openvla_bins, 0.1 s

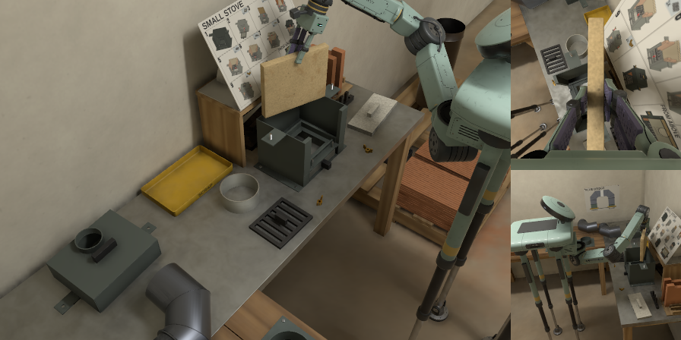R 129 -360 1565, -35 79 50, -47 -61 64, 25. Base. Camera 1266, -4 -71 -71

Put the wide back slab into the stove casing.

128 134 133 128 128 128 33 128 128 128
